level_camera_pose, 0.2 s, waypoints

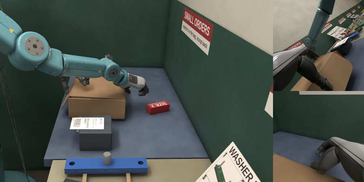R 25 494 1047, 0 80 60, 100 -3 5, 31, tips 15 23 124, 21 69 125, 4 69 125. L -209 463 992, 51 81 -29, -71 58 39, 96, tips 15 12 123, 21 -100 125, 4 -101 125. Base. Camera 561, 3 42 90, 100 -7 0
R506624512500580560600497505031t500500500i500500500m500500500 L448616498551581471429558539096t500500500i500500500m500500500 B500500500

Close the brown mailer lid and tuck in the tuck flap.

R505625512500580560600496505049t499483500i500499500 L450614499553580471431560540082t485468502i500499500m500500499
